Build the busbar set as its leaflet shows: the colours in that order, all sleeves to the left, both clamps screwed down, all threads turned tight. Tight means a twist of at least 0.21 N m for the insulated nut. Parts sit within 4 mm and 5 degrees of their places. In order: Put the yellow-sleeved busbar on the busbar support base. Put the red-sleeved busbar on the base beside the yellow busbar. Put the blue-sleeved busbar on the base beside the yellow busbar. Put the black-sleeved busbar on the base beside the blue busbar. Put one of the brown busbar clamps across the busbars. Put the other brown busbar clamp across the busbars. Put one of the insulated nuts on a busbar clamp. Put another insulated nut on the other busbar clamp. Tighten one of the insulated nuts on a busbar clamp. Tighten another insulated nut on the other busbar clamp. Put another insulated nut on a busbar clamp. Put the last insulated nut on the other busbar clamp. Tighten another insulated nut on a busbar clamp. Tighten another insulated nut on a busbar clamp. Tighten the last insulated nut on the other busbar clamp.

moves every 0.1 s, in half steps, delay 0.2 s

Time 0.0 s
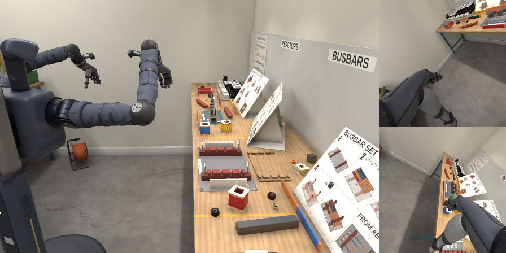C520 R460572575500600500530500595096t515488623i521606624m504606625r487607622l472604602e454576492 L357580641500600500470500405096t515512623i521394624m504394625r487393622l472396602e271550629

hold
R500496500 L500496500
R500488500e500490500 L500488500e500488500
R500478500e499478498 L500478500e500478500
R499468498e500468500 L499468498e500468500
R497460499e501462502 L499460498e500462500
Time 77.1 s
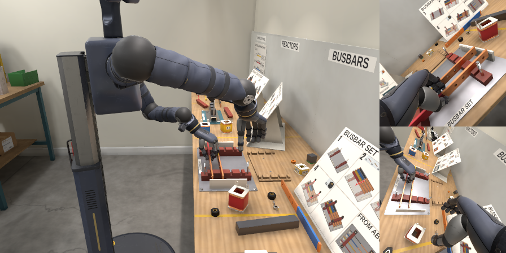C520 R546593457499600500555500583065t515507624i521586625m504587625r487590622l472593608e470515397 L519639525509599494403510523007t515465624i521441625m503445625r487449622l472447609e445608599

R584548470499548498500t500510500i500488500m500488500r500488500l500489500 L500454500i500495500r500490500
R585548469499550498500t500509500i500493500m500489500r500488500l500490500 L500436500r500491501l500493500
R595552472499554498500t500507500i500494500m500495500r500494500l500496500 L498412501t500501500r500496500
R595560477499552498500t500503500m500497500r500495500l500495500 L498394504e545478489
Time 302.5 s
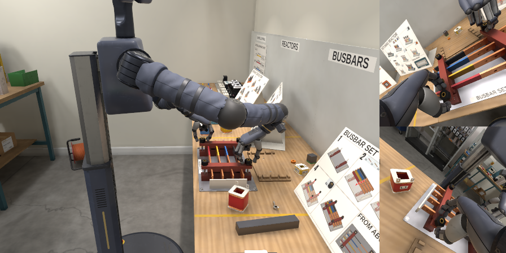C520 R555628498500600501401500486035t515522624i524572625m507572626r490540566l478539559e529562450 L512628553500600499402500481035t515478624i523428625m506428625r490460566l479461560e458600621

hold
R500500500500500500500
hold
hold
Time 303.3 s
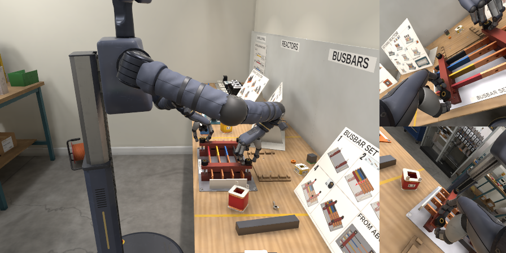C520 R556628498500600500403499475034t515522624i524571625m507571626r490540566l478539559e530560452 L512628553500600500402500478034t515478624i523428625m506429625r490460566l479461560e458601620

Rt500504500i500495500m500494500 Lt500496500i500504500m500505500
Ri500494500m500499499 Lt500496500i500504500m500502500
Rt500502500i499498500m500497499 Lt499500500i500499500
R500500500500504500500t501508498i499496498m499494498r500500499l501500499 L499500498500504500500t500494498i500502499m500504498r500499499l500499499
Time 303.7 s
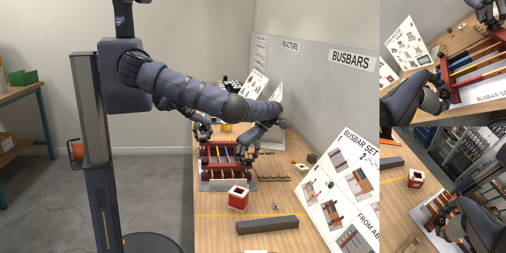C520 R555628498500600500405499470024t515526624i524565626m507566626r490540566l478539559e531560452 L512628553500600500403500475024t515473625i523433625m506434626r490460566l479461560e458601619

R500500500500522500500t501515496i499493497m499491497r500500497l501500497e499492491 L500500500500522500500t501487496i499505498m500507497r500500497l501500497
R500502500500546500500t502517495i499492497m499491496 L500500500500546500500t502484495i499508498m500509496l501500497
R500500500500574500500t502517495i499491498m500490496r500500497l501500497 L500500500500574500500t501487497i499506499m500507498r500500497l501500497
R499500498500594500500m500492497r500500497 L500500500500596500500t500486496i499507498m500508497r500500497l501500497e506428590
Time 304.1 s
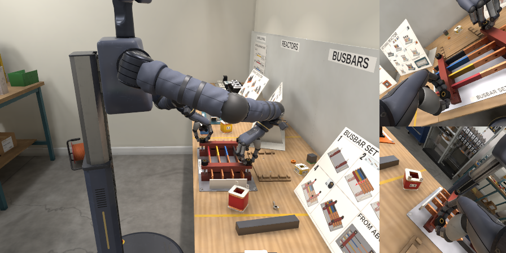C520 R556628498500600500402499481021t514528624i524564625m506564625r490540564l479539557e531559452 L512628553500600500401500487022t516471624i523434625m506435625r490460564l479461558e458600621

R499500498500602500500l501501498 L499500498500604500500t500485495r500500497
R499500498500604500500t504517496m500494498r500500497l500500498 L499500498498606501500r500500497l500500498
R499500498502600499500 L500500500498600501500t500485496r500500497l500500498
R498500497502598499500t505517495r500501497l500500498 L498500501497592499500
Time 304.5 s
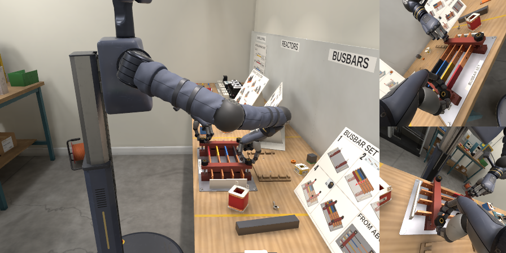C520 R556628498499600499418500558020t513528624i525563625m506562625r490540560l479540554e523562436 L512628553500600501423499564022t516471624i523434625m506435625r491460560l479461554e461582641

R498500497500600500500e449486424 L498500501498588501500t500485496r499499498l500499498
R496500498500600500500 L500500500498588501500
R496500498501594497500t506516495i498491497r500501498l500501499 L500500500498588501500
R496502498499586498500 L498500501500588500500t499485496r500498499l500499499
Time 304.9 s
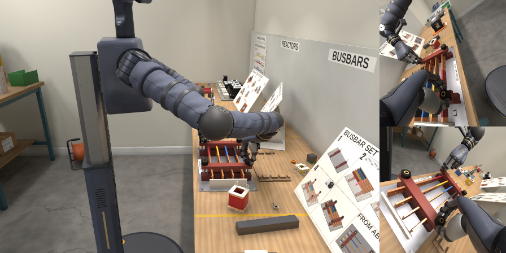C520 R556628498499600499480501598019t513529624i525564626m506563625r490541558l479540552e512560420 L512628553500600500481500598022t516471624i523434625m506435625r490460557l479460552e470568644

R496502501500576500500 L497500499500592500500
R496500501500568500500r499502499l500501499 L499500498500598500500t498488497i500506499m500506498
R496500501500564500500 L500500500500602500500t499491497i500505499m500505498r500499499l500499500
R494500502500564500500 L498500501500602500500t499490497m500506498
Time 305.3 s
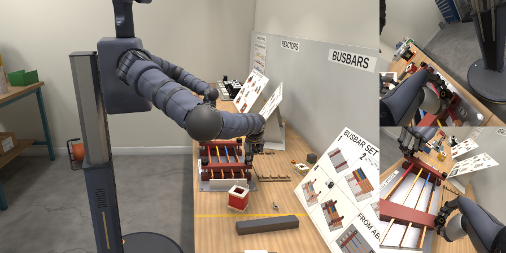C520 R556628498499600499538501592020t514529624i525564625m506563625r490542556l478541551e506557413 L512628553500600500548500587022t516471624i523433625m506435625r490458556l478459551e482566635

R494502502500568500500 L497500499500602500500t499487496i499507498m500507497e561486425
R494502502500576500500 L500500500500602500500t499485496m500508497
R495500503499584498500 L500498500500588500500t499486496m500507498
R495500503499596498500 L498498501502548499500t499485496
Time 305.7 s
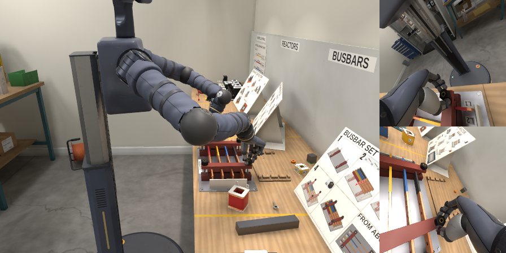C520 R556628497499600500579501561020t514529624i525564625m506563625r490543556l478541551e503561412 L512628552500600499596500528022t516471624i523434625m506435625r490457556l478458551e495564620

R496500505499590498500 L498500501502514499500m500508497
R496500505499552498500 L498500501500502500500t499486496
Lt499490497i500504499m500505498
R498500504500502500500
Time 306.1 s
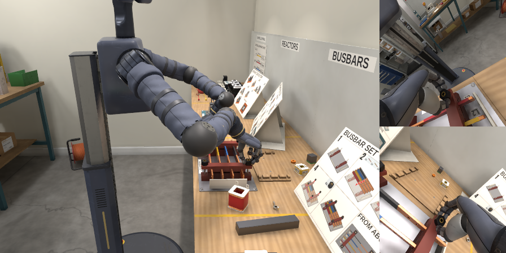C520 R556628497500600500600500509020t514529624i525564625m506563625r490543556l478541551e504570418 L512628553500600500600500507022t515471624i523434625m507435625r490457556l478458551e498564615

hold
Rt506516496i497490497
hold
hold
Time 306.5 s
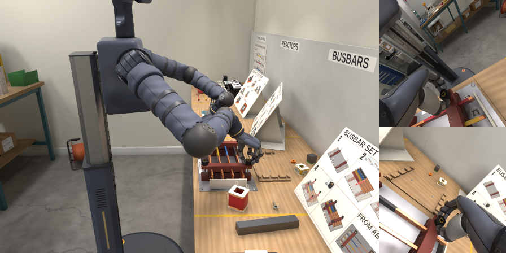C520 R556628497500600500600500506020t514529624i524564625m506563625r490543556l478541551e505571419 L512628552500600500600500507022t515472624i524434625m507435625r490457556l478458551e498564615

hold
R498500504500496500500t504511497i499493498m500496499 L498500501500498500500t500493499i499503500m500504499
R498500504500494500500t501503500i500498500m500499500 L498500501500494500500t500498500i500501500m500501500
R498500504500494500500t500499500i500501500m500501500 Lt500501500i500499500m500499500
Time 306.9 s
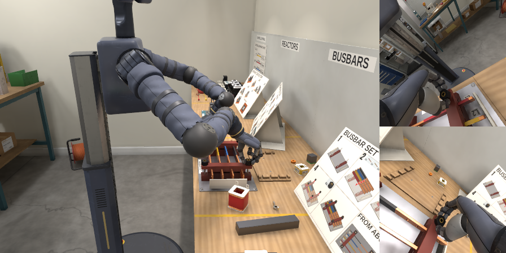C520 R556628497500600500600500507020t515529624i523564625m506563625r490543556l478541551e505571419 L512628552500600500600500508023t515472624i524434625m507435625r490457556l478458551e497564615

R498500504500492500500t500498500i500502500m500503500 L499500503500494500500t500502500i500497500m500497500
R498500504500476500500t500497500i500503500m500504500 L499500503500478500500t500503500i500496500m500496500
R498500504498456501500t500495500i500505500m500507500r500499501l500500501 L498500501500456500500t500503500m500496500e482502531
R499500503498434501500t500495500i500505500m501507500r500498504l500499504 L498500501500430500500t500503500m500496500r500501502l500501501
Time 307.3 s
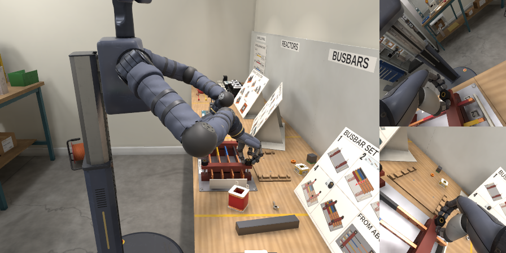C520 R556629498500600500599500517026t514526624i524567626m506566625r490543556l478541551e504570417 L512628553500600500599500517028t515475624i524431625m507432625r490457556l478458551e496564617

R498498501500416500500m501506500l501497504 L498500501500410500500i500499500r500503503l501503503
R499498498502416499500m500502500r500499506l501499505 L498500501500402500500t500502500i500498500r500502506l500501504
R501498497503426501500 L500498500499400498500r500501504l500501503e440504572
R502500499501432502500t501500500m500499500r500500504l500500503 L500500500499400498500l500499504
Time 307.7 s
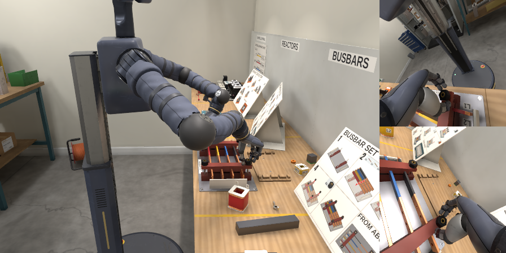C520 R555629498500600499574501567036t514521624i524572626m506574626r490541560l478539555e503561412 L511628553500600500570500572034t515478624i524429625m507428625r490460559l478460554e487567630

R502500499500436500500 L501500502500398500500r500500502
R500500500500438500500r500500502l500500502 L500500500500404500500r500500502
R500500500500436500500l501500501 L499498498497412499500r500500502l500500501
R500500500500428500500l501500501 L499500498499418498500r500500502e444534521
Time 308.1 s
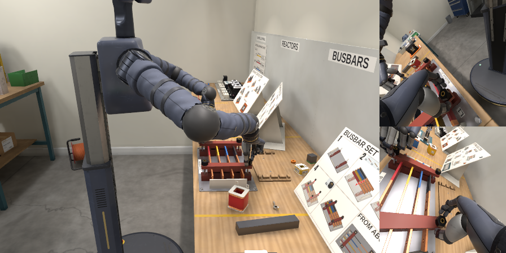C520 R556629498500600499533501594036t515521624i524572626m506573625r490541564l478539559e506557413 L512628553500600501501499600036t515478624i524428625m507428625r490460563l478460557e474567643

R501498502501420502500r500499501 L500500500500422500500r500500502l500501501
R498498501501412502500 L498500501500418500500r500500502
R498500501500408500500 L500500500500410500500
R500500500500404500500e550510567 L500502500500404500500l501500501
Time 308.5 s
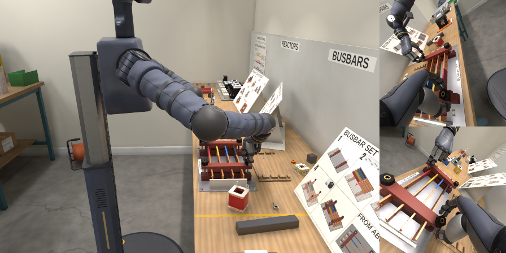C520 R556628498499600499474500597036t515521624i524572626m506573625r490540566l479539559e513560421 L511628553500600500443500582036t515478624i524428625m507428625r490460565l478460559e463575645

R500500500500402500500 L502500499502400499500
R500500500500402500500 L502500499502396499500
R500500500500400500500e545492578 L500500500502394499500
R502500499497400499500 L500500500503418501500
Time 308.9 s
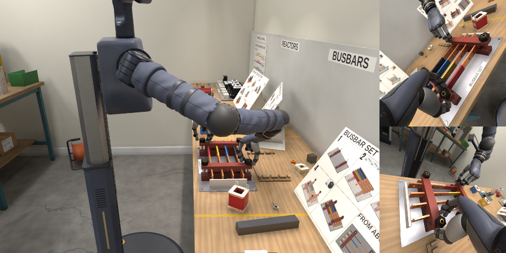C520 R555628498500600500422500562036t515521624i524572626m506573625r490540566l479539559e521562432 L512628553500600499405500531036t515478624i524428625m507428625r490460566l479460559e458588638

R502500499497400499500 L499500498501456502500
R500502500497422499500 L497502499501484502500
R500502500497458499500 L498502501
R500500500499484498500
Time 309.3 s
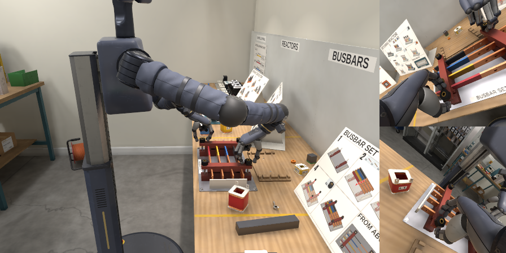C520 R556628498499600500401499488036t515521624i524572626m506573625r490540566l479539559e530560450 L511628553500600499402500481036t515478624i524428625m507428625r490460566l479460559e457600621

hold
hold
hold
hold
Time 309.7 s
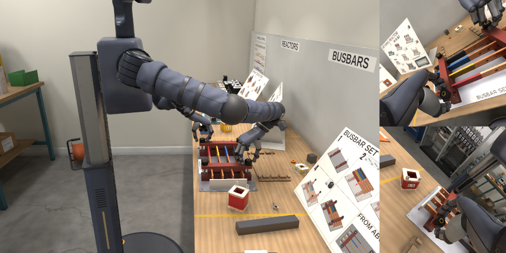C520 R556628498500600500402500481036t515521624i524572626m506573625r490540566l479539559e530560451 L511628553500600499402500481036t515478624i524428625m507428625r490460566l479460559e457600621

R500500500500490500500t500505500i500494500m500495500 L500500500500508500500t500495500i500504500m500505500
R501500497500478500500 L499500498500512500500
R499500498500484500500i500494500m500494500 L499500498500508500500i500504500m500505500
Rt500504500i500493500m500494500 L500500500500504500500t500496500i500504500m500506500
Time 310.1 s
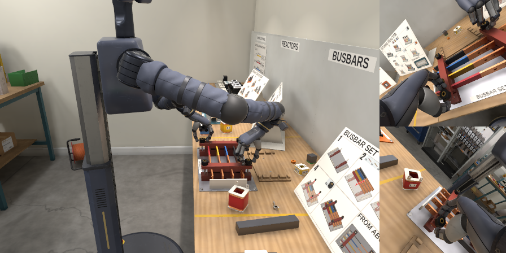C520 R556628498500600500404500473028t515525624i524568626m506569626r490540566l479539559e530560452 L511628553500600500401500486029t515475624i524431625m507431626r490460566l479460559e457600622

Rt500504500i500493500m500494500 Lt500496500i500504500m500501499
Rt500502499i500497499m500498499 Lt500496500i500501500m500500499
Rt501509498i499495498m500496498r500500498l500500499 Lt500495499i499501500m499504499
R503502501500502500500t501516496i498493497m499494497r500500497l501500497 L499500498500504500500t501489497i499505499m499509498r500500497l500500498
R503500501500522500500t501518495i498491497m499493497 L500500500500522500500
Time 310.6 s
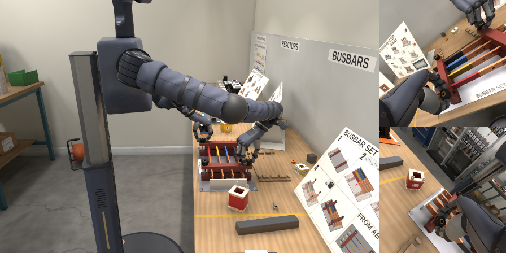C520 R555628498500600500404500471024t515526624i524564626m507565626r490540566l479539559e531560452 L512628553500600500401500487024t515472625i524433625m507432625r490460566l479460559e457599623

R500500500500546500500i499489497m499491497r500500497l501501497 L500500500500544500500i499506498r500500497l501500497
R500500500500572500500i499489497r500500497e486504461 L500502500500572500500r500500497e504446570
R500500500500594500500t502516495l500500498 L499502498500594500500m500506498r500500497l501499498
R500500500500602500500r500500497l500500498 L498500501498600501500t499489497r500500497l500500498
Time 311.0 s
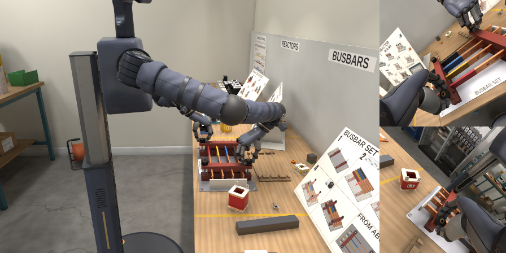C520 R556628498500600500400500495022t514528624i524564626m506565625r490540562l479540556e529561447 L512628552500600500401500512022t516471624i523434625m506435626r490460563l479460557e458593632

R499500498500604500500t504517495l500500498e458502420 L498500501498600501500t498488496m500507497r500500497l500500498
R499500498502602499500 L500502500498596501500t498486496i499506499m500508497l500500498
R499500498502600499500t505516496r500501498l500501498 L500500500498590501500r500499498l500499498
R499500498500602500500 L501500502497586499500t499486496l500499498
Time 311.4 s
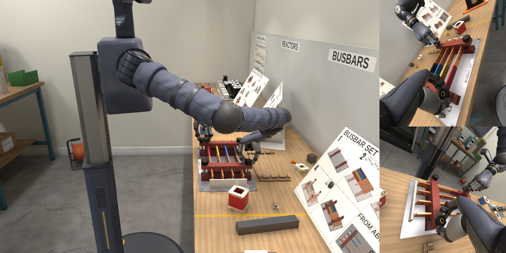C520 R556629498499600499425500566020t513528624i525563626m505564625r490540559l479540553e520562431 L511629553500600501436499577021t516470624i523435625m506435625r490460559l479460554e463576644

R501500497499602498500e447478429 L501500502497586499500r499499498
R499500498501594497500r500501499l500501499 L500500500500586500500
R498502497502584499500 L502500499500586500500
R498502497500574500500 L502500499500592500500t498486495r500498499l500499499
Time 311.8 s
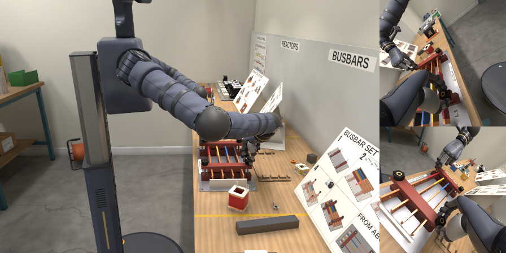C520 R556629498500600499492501600020t514529624i525564626m505564625r490541557l478541552e510558417 L511629553500600500496500600020t516470624i523435625m506435625r490459557l479459552e474567643

R499500498500568500500i497489497r500501499 L501500497500598500500
R497500499500564500500 L501500497500600500500
R497502499499564498500 L499500498500600500500
R497502499499570498500m501493497r499501500 L499498498503600501500e559486424
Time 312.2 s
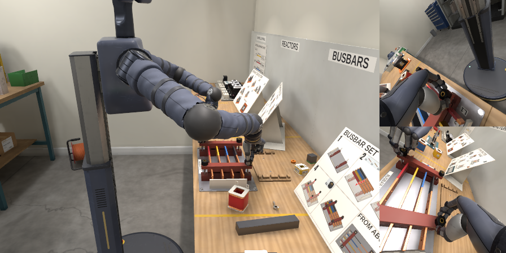C520 R556629498499600500546501589020t514528624i524564626m505564625r490542556l478542551e505557412 L512629553500600499562500579020t516470624i523435625m506435625r490458556l478458551e486567631

R497502499500580500500t505516495i498489496e487546509 L498500497503602501500
R497502499500590500500 L498498497500580500500
R497500499499600498500 L498498497500540500500t497485496
R497500502499582498500
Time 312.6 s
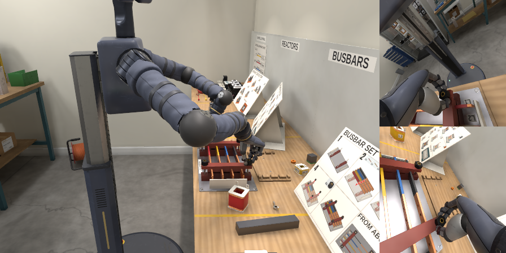C520 R556629498499600500586501550020t515528624i524564626m506564625r490543556l478542551e502565414 L512629553500600499599500517020t516471624i523436625m506436625r490457556l478458551e497564617

R497498502499540498500
hold
hold
R498500501498496501500t503513497i499492498m500495498 L498498497502498499500t497489497i500504499m500506498
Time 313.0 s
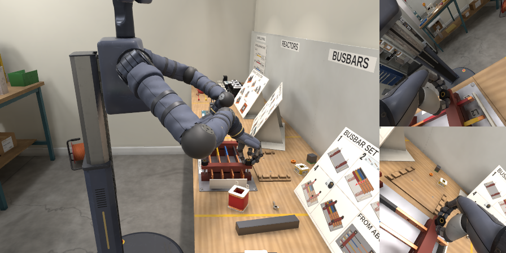C520 R556629497500600500600500506020t515528624i524564626m506564625r489543556l478542551e504572419 L512629553500600499600500507020t516471624i523436625m506435625r490457556l478458551e497564615

R498500501498494501500t501504499i500497499m500498499 L498498497502494499500t499496499i500501499m500502499
R498500501500494500500t500499500i500501500m500501500 L498500497500494500500t500501500i500499500m500499500
R498500501500492500500t500498500i500502500m500502500 L498500497500492500500t500502500i499498500m500498500
R498500501500478500500t500497500i499503500m500503500 L499500498500478500500t500503500i499497500m500497500
